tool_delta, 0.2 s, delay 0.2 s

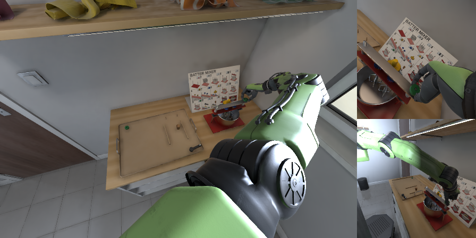R 445 543 580, -1 100 0, -49 -1 87, 7, tips 4 31 124, 25 62 125, 7 45 70, -10 42 61. Base. Head -41 53. Camera 739, 0 80 61, 100 0 0

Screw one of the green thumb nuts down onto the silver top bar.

R500499500500500500493t516513495i492488495m500500500r500500500 E500500
